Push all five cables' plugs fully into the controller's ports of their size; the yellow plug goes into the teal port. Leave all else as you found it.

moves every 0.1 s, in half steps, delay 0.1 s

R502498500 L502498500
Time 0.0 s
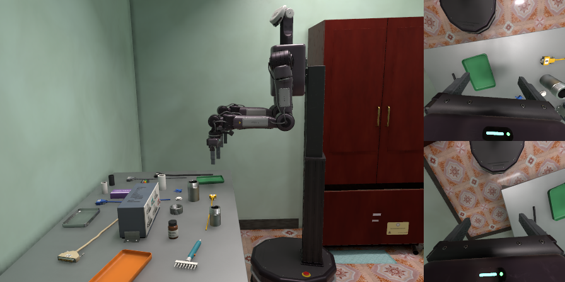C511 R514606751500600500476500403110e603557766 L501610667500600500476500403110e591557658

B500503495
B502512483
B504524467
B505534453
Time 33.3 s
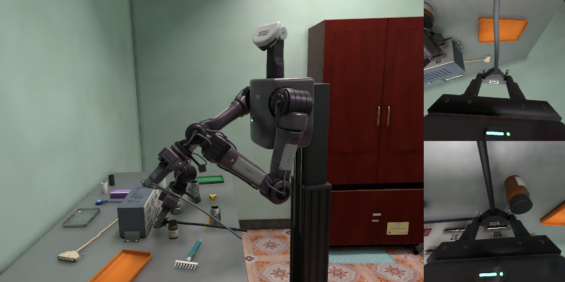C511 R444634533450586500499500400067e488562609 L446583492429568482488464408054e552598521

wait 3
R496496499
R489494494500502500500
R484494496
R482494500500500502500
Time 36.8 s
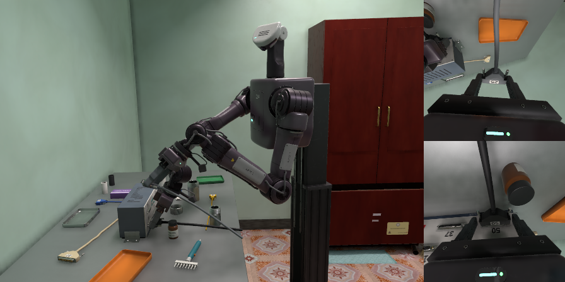C511 R439633532449586501499500400079e487560607 L446583492429568482488464408054e553598521

R530458504498500498500 L508504517504498499500
R537442507493500493500 L505504519
R540440516486496488500 L503504519504500499500
R539444524478494483500 L502504514504500499500
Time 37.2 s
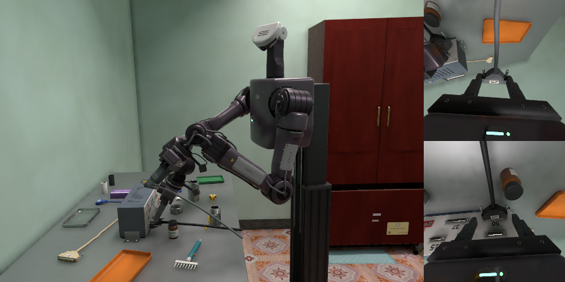C511 R444624532451587498499497400079e487561609 L446584495430569483489467406054e554599521

R538444534475494478500e467474574 L503506523506498499500
R535444555475494476500e452444598 L505516551515494496500
R530446577479494477500e464446614 L505526577523492493500
R513462597491498481500e479452606 L504532589525492493500
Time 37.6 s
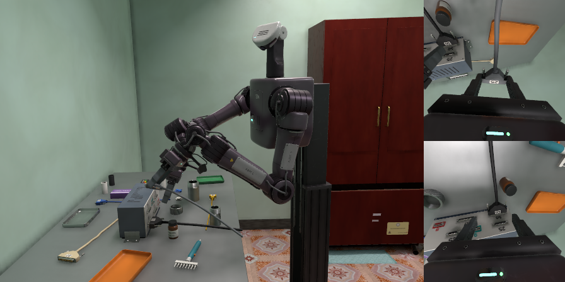C511 R452612540465591480502480402079e481557626 L447587501432572487490473404054e555599522

R493476606504500488500e487450593 L506534588525492491500
R483486607509500493500e493446582 L507542582524494489500
R479488606511502493500e497440576 L508548576520494489500
R479490606513502496500e504438573 L512562562514494486500
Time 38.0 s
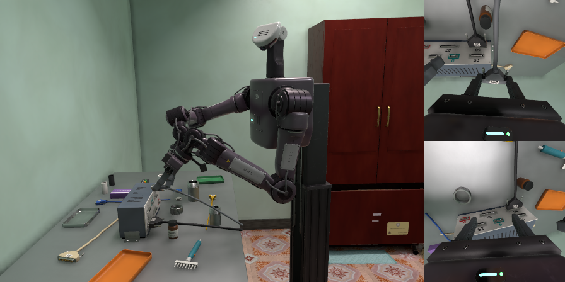C511 R452606559473594478501477403079e478547648 L447593518436577496495490401054e558599524

R482490602513502496500e507434564 L513572548508496485500
R484490589511502495500e510440556 L509578534504498484500
R486492573508502497500e512450544 L505576521500500486500
R491494553506500499500e510458530 L492558511499500490500
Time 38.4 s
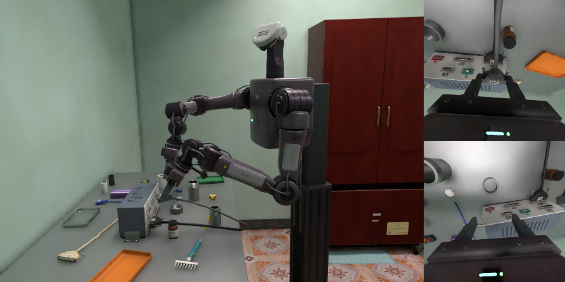C511 R446604583476596487499486401079e479533663 L449611531446584501499500400054e561600519

R495496536504500499500e505464519 L484536502
R497498520e503476506 L484520500
R499496508e498488502 L490510501
Re498496498 L496504499
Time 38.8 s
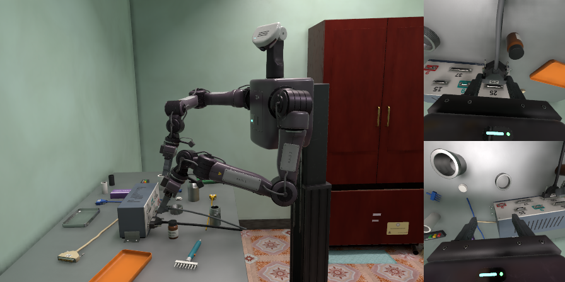C511 R444604592477597490498489401079e481525668 L446620533450587500499500400054e558599516

hold
hold
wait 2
R503500496 L502498500
hold
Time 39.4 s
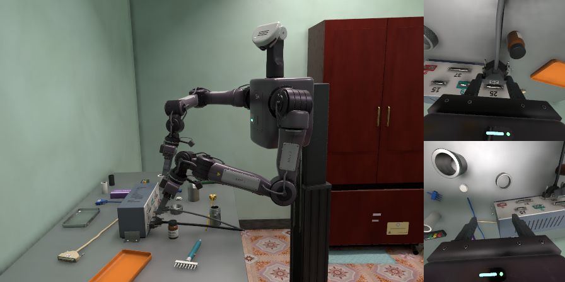C511 R444603592477597490498490401079e481525668 L445621533450587500499500400054e558599516

L502498500
hold
hold
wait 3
L494498499
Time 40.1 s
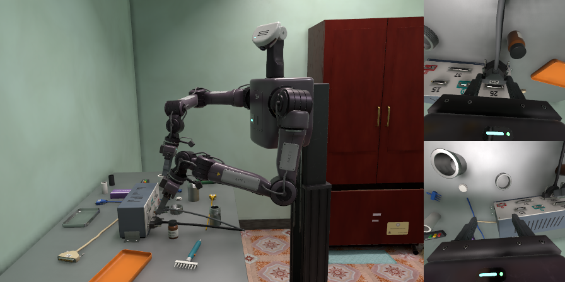C511 R444604592477597490498490401079e481525668 L445621533450587500499500400054e558599516

L486496498
R502498498 L482496496
L482498498
L482498500500500502500
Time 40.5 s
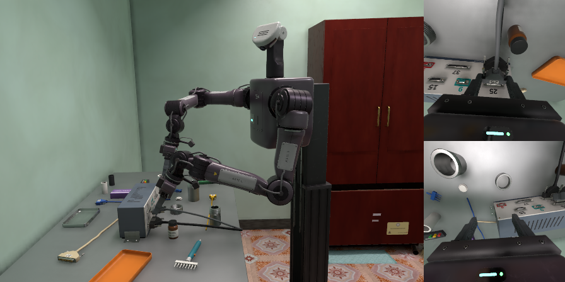C511 R444604592477597490498490401079e481525668 L442621532450587500499500400054e555598516

L480496499499500504500
L474496500501500506500
L466496499501500508500
L460494500501500510500
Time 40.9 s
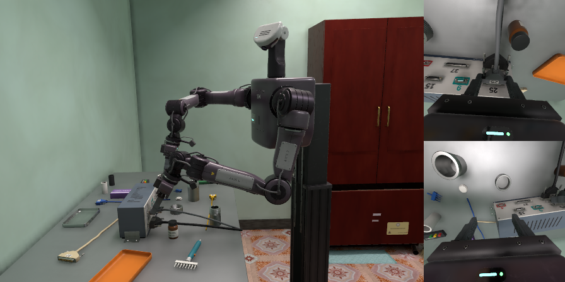C511 R445603592477597490498490401079e481525667 L440621532450587500499499400054e552598516

L460494500501500510500
L462494499
hold
L480496499
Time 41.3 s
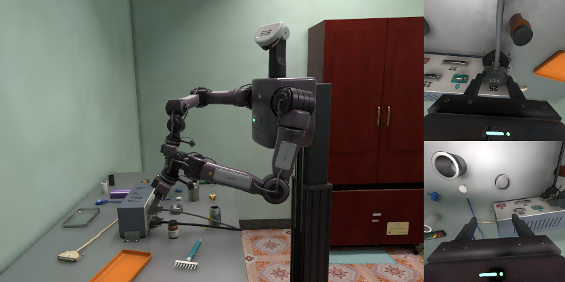C511 R445603592477597490498490401079e481525667 L438621532449586500499499400054e549597516

L488496500503500506500
L498496500502500502500
L508498499502500500500
L512498500502500500500
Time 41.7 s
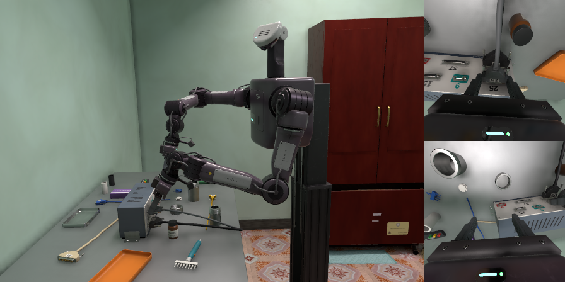C511 R444604592477597490498490401079e481525667 L438621532450586500499499400054e550597516

L516498500500500498500
hold
L516498500
hold
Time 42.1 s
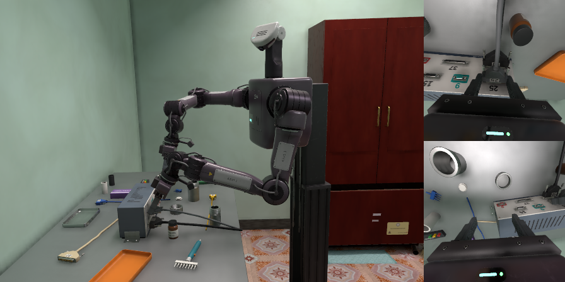C511 R444604592477597490498490401079e481525668 L438621532449586500499500400054e552598516

hold
L518498500501500496512
hold
hold
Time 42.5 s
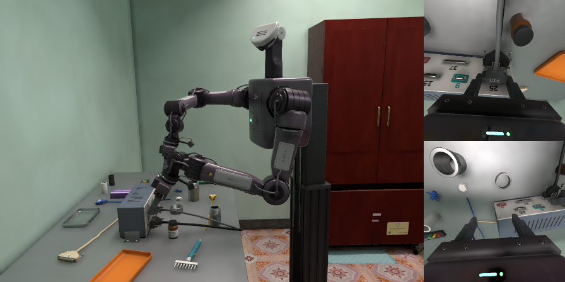C511 R444604592477597490498490401079e481525668 L438621532449586501499500400054e552598516

L512496500
L502498498
L504490499
L512476500
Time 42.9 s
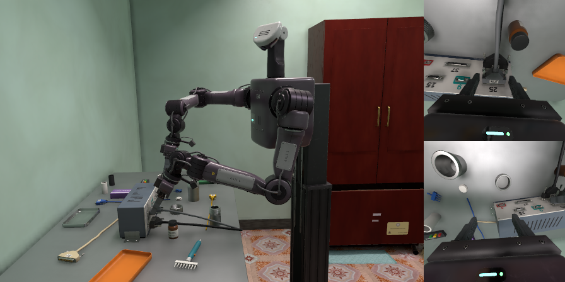C511 R445603592477597490498490401079e481525668 L440620532450587500499500400066e553598517

L528452500
L543432498502500500500
L556418490506494501500
L562420474512484500500
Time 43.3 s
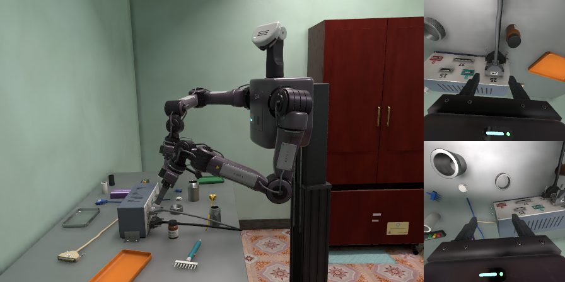C511 R444604592477597490498490401079e481525668 L447609532450587501499501400066e555599522

L560448446517466496500
L556478419519450493500
L551494406519442493500
L549500406519440495500
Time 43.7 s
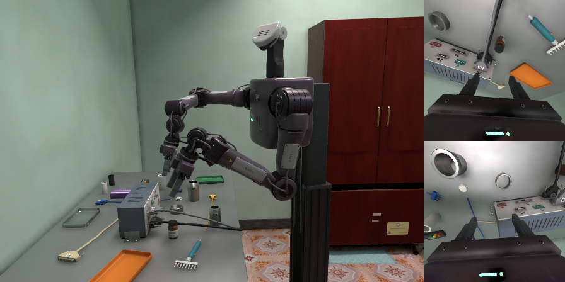C511 R444604592477597490498490401079e481525668 L459599519453588499528514405066e560599530

L549502408517440496500
L549502410517440496500
L547500412514440498500
L544500415512444500500
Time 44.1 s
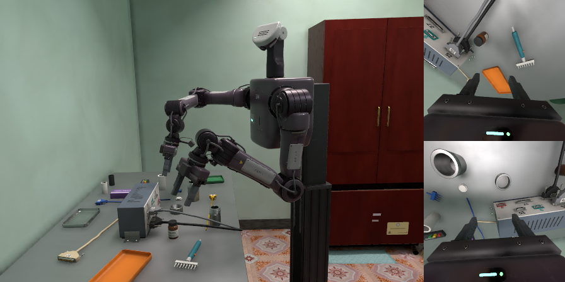C511 R444604592477597490498490401079e481525668 L470600499458590490567524430066e565600528

L538502429510452499500
L530500444508462501500
L522500461506474501500e499500494
L516500474504482501500e496500497
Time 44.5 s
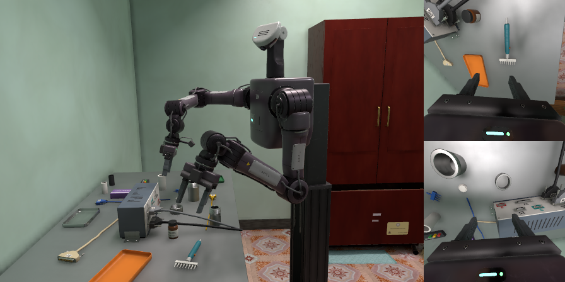C511 R444604592477597490498490401079e481525668 L477600484462591484586529458066e568600524

hold
hold
L502498500
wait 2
B500504493
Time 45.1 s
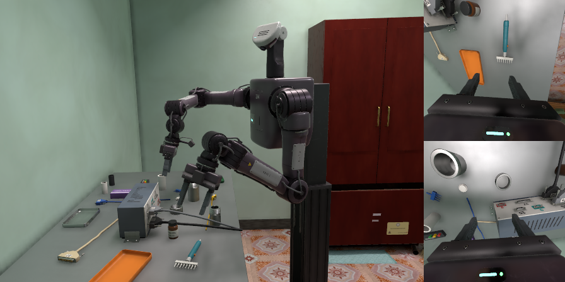C511 R444604592477597490498490401079e481525668 L479600482463591483588529463066e567600524

B499510480
B499517466
B499524455
B499529444
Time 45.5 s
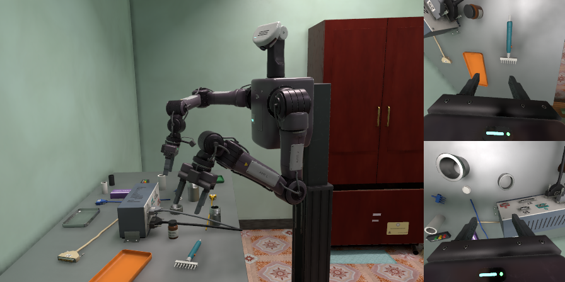C511 R446604596477597491493489401079e487525669 L474600484462591485586529458066e565600520

B500533436
B500536431
B500537428
B500537427
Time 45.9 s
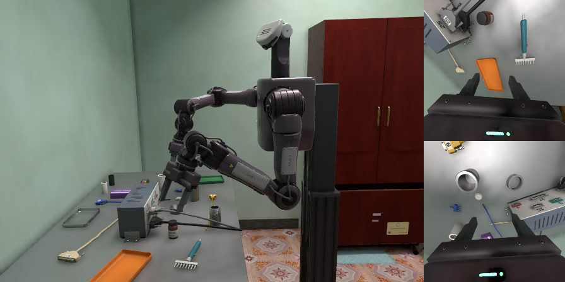C511 R452603604475597495477490403079e507525670 L462600490460591491578529445066e556600509

B500536430
B499533436
B499528445
B499523455
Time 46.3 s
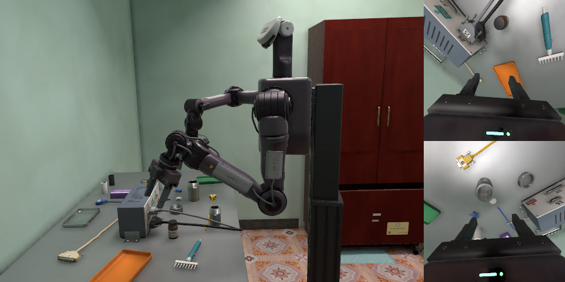C511 R463604615475597502454490412079e530525667 L445600502459591501563529428066e543600500

B500517467
B500510480
B499504491
B497504490
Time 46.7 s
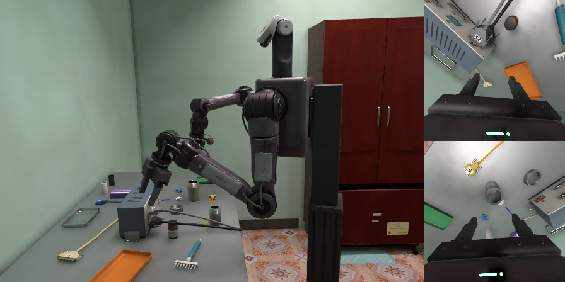C511 R469603619476597504445490417079e541525664 L439600508459591506554529421066e536600496

B493509479
B489515465
B486521452
B484526442
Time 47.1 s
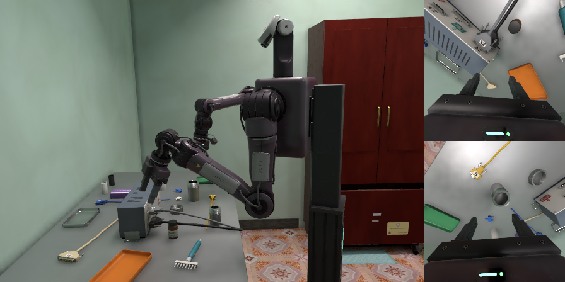C511 R476604622476597505440489421079e550525661 L438600514460591508549529418066e535600494

B482529435
B480531430
B480532427
B480531428
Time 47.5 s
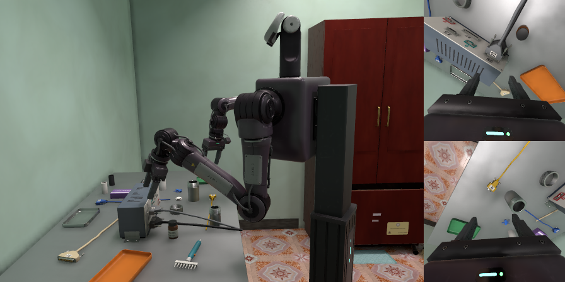C511 R495604625477597510426490434079e576525649 L438600526462591516532529410066e528600488

B481529432
B483527439
B486523448
B488518458
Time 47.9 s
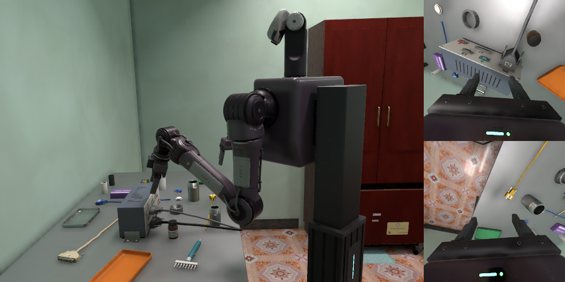C511 R517603624480597515413490451079e601525631 L440600539466591523513529405066e520600483

B492512470
B496507484
hold
hold
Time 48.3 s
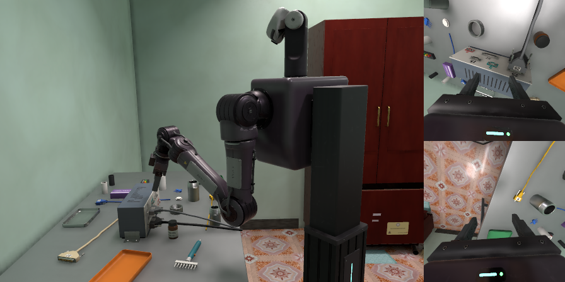C511 R526603622482597517409490460079e610525621 L441600545469591527504529404066e516600482

hold
L503498496
hold
hold
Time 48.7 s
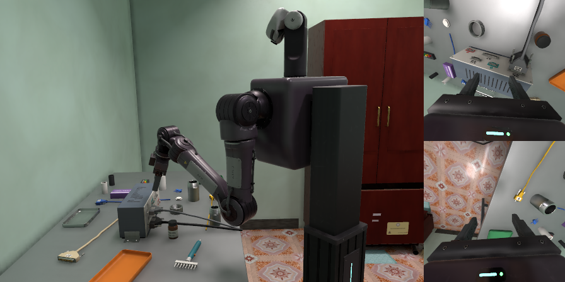C511 R526604623482597516409490460079e610525621 L441600545469591526504529404066e516600482

hold
hold
hold
hold
R496500497502502502503 L488498484500494498528
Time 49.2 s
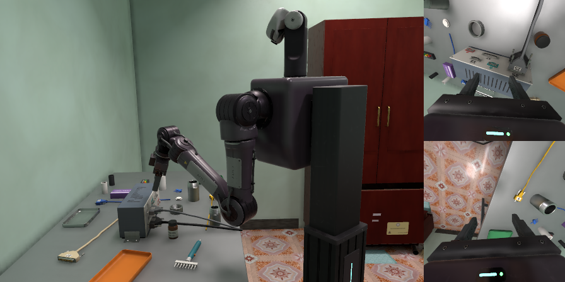C511 R526604623482597517409490460079e610525621 L441600545469591526504529404066e517600482

R490504497505504505500 L470498466500484498500
R482510496509506507500 L449496446503474496500
R476514497513508510500 L431496428503466494500
R466518495516512512503e476530499 L422496419503460494500
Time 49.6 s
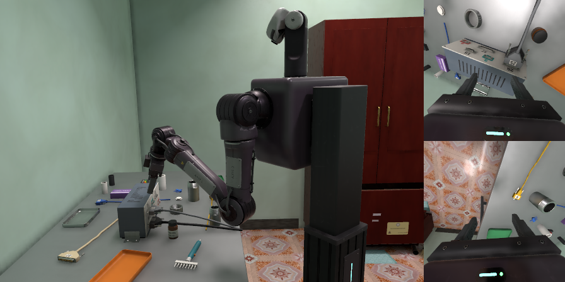C511 R524605622479596521408488462079e609526621 L435600538467592524515530406083e515600483

R457522492520514515500e473582492 L419494416503458496500
R455526492522518517500e475628478 L419494416501458496500
R456530494520520517500e476634466 L419498416501458496500
R460532496518522513500e468620457 L418508418497456495500
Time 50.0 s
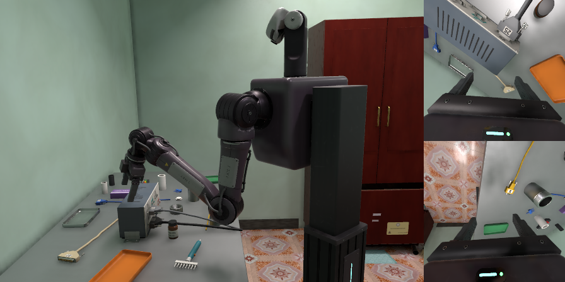C511 R515610621472589536406483470082e604542619 L417599520466593515545530416094e505599484

R464532497515524510500e462596452 L420520422491454495500
R467532493513522508500e464570457 L419540430483452494500
R471530494511520506500e466548465 L421556441475452490500
R477524495509518505500e472538470 L429564448469454490500
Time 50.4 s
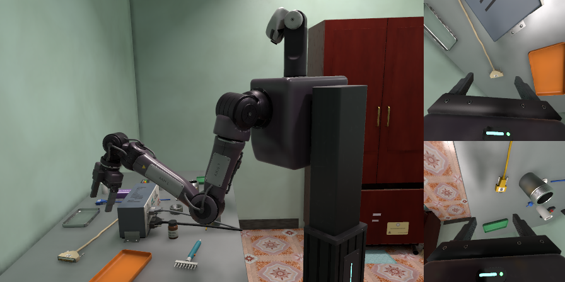C511 R506617620473582550404478484082e597564609 L399604504468595497572522435094e490595476

R480520497507516505500e477530475 L432564452467456493500
R484518498507514505500e482518481 L443558460468460498500
R488516496506510503500e486510488 L452548465472468500500
R492510497504508503500e489504492 L465534473480476501500
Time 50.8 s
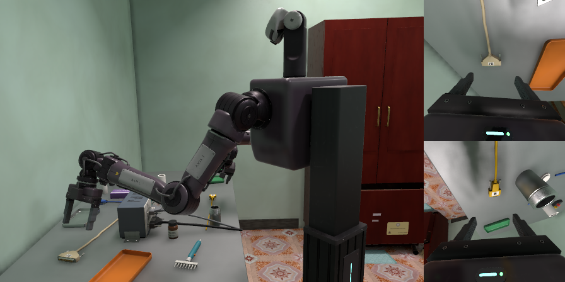C511 R501623620477578558403475495082e592571603 L383619493481592465592504460094e472584470

R494508497504506503500e493502495 L478522483486484502500
R498504498e496502497 L489512492492492501500
R500500498502502502500e498502498
Re498500500
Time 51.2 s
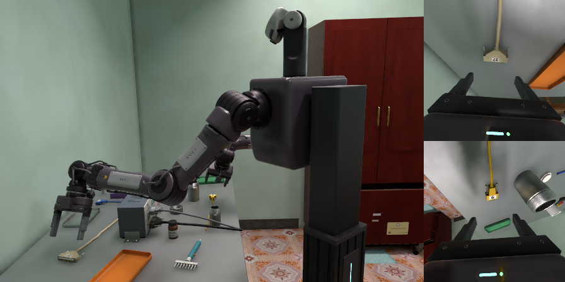C511 R499625619479576561403474499082e590572601 L377625488487587452596500473094e465578473

L504498501
hold
hold
hold
hold
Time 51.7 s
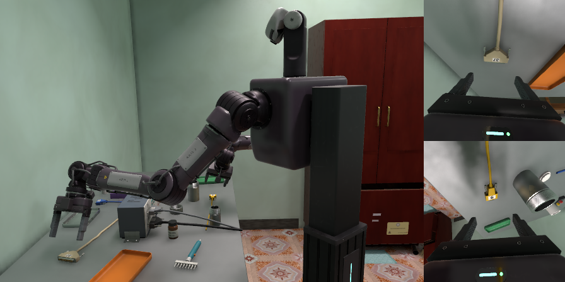C511 R499625619479576562404474499082e591573601 L377625488487587452596500473094e465578473

R506498501 L506496501
hold
hold
hold
R502510498497502494500 L504512501
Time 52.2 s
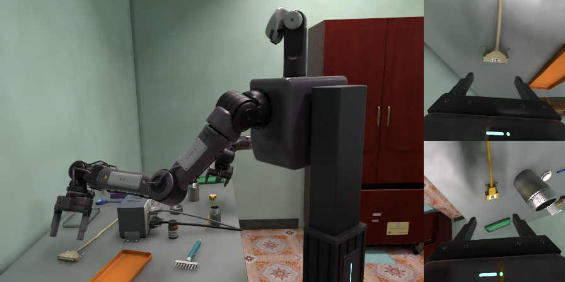C511 R499625619479576562404474499082e591573601 L377625489486587452596500473094e465579473

R503526494492504487500 L504528501
R503546490487506478500e464534453 L504546501498498502500
R505558491484506471500e457536444 L504556499
R508556489485506476500e462522456 L504552499
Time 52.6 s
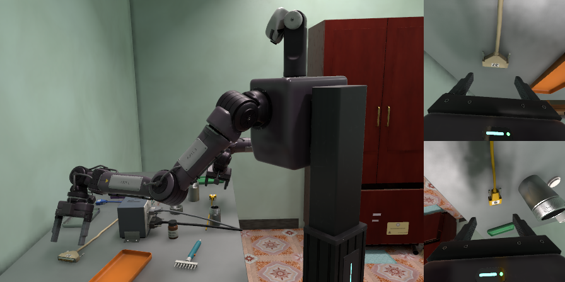C511 R499631619488581558401483503082e587577595 L377631489487586452596500473094e465579474

R507540493490504483500e471508474 L504540499
R507526495493502489500e480500487 L504526501
R506516497497502494460e485496494 L504516501500500500460
R504506499498502498460 L504506499500500500460
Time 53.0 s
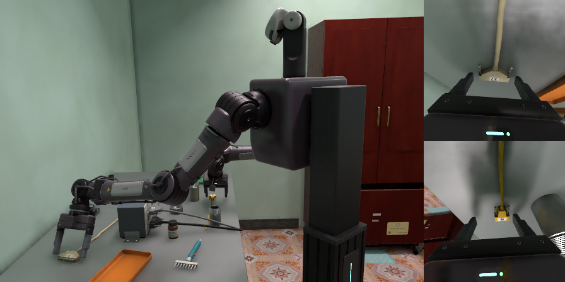C511 R500640617502586551400498507082e581581588 L377640489487586451596500474094e466580477

R502500500500500500460 L504498499500500500460
hold
R502498498500500500460
R504498499500500500460 L502498498500500500460
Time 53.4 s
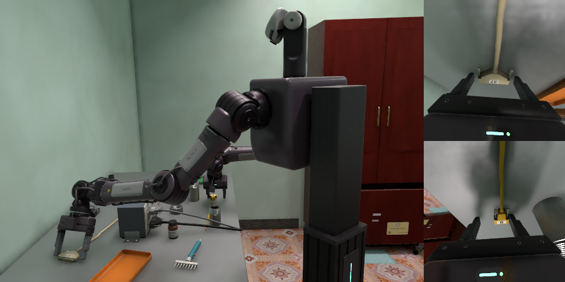C511 R500642617504587550400500508065e580581588 L377642489487586451596500474090e466580477

R504498499500500500460 L502498498500500500460
R502498500500500500490 L504498499500500500490
R502498500500500500490 L504498499500500500490
R502498498500500502490 L504498501500500500490
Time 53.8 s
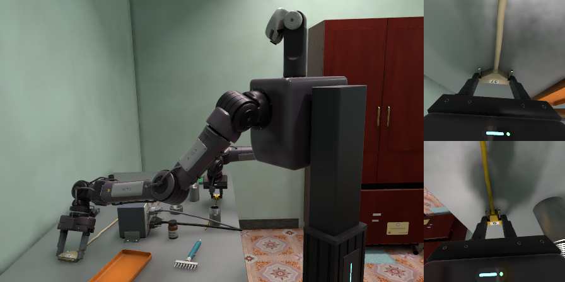C511 R500642617505587550400501508032e580581588 L377642489487586451596500474069e466580478

R502498498500500502490
hold
L502498498
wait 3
Re509508493
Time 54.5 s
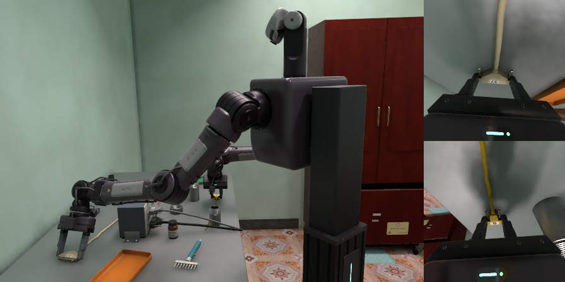C511 R500642617504587550400500508032e580581588 L377642489487586451596500474069e466580478

Re518516488
Re517516490
Re515512492
Re513510492
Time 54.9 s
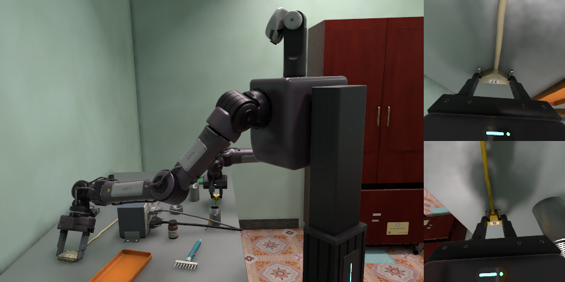C511 R500642617504587549400500508032e583584586 L377642489487586451596500474069e466580478

Re511508493
hold
Re505504495
hold
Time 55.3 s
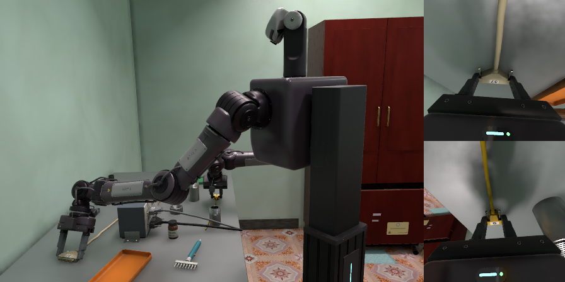C511 R500642617504587550400500508032e587586584 L377642489487586451596500474069e466580478

Re503506492
hold
hold
R503496505e493500495 L504484499
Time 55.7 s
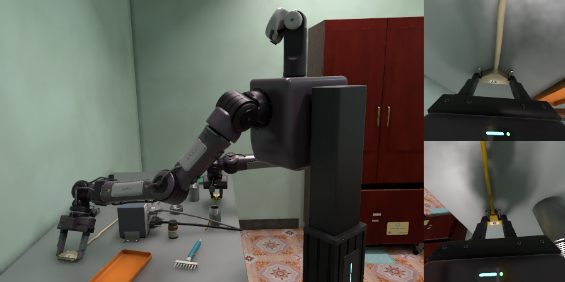C511 R500642617504587549400500508032e588587583 L377642489487586451596500474069e466580478

R503490510e493500495 L504468501
R503484519 L502444502
R506478529 L499424508502500500500
R507476539 L493412523506500503500
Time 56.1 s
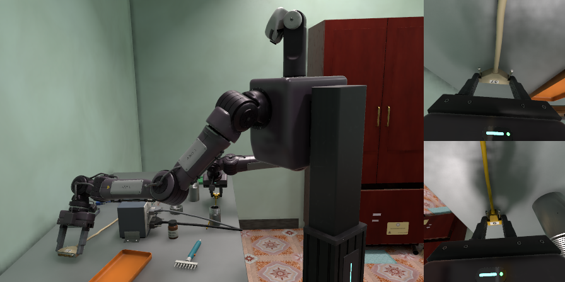C511 R500640620504587550400500508032e588587583 L377636489487586451596500474069e466580476

R508472547 L487410537510500503500
R508472556 L482408546510500501500
R510472560 L479410552510500501500
R510472562 L479410552512500504500
